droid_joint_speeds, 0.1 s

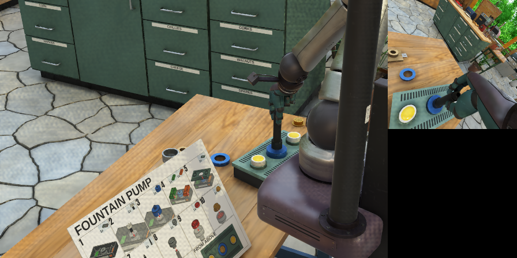R joints 84 36 52 131 59 -28 -69, 382 -246 174, 1 1 -100, 73 -68 0, 13, tips 15 31 123, 24 59 125, 5 59 124, -11 42 56, -22 42 51. Torso joints 742. Base. Camera -495 983 1017, 61 -62 -50, -73 -68 -4

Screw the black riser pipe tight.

[-0.75, 0.24, -0.05, -0.41, 1.32, -1.34, 1.02, 1.00, 0.000, 0.000, 0.000, 0.000, 0.000, 0.000, 0.000, 0.000, 0.000, 0.000, 0.000, 0.000, 0.000, 0.000, 0.000, 0.000, 0.000, 0.000, 0.00]
